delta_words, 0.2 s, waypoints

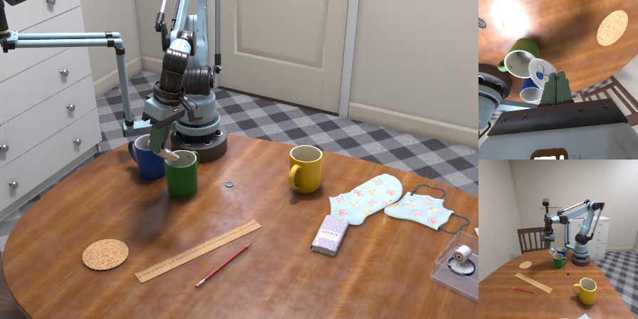R -197 708 1163, -26 96 1, -51 -14 -85, 6. Camera 879, -1 54 84, 100 1 0

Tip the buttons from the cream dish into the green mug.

R right 12 up 7 away 11 tipnear 10 tipleft 11 close 5
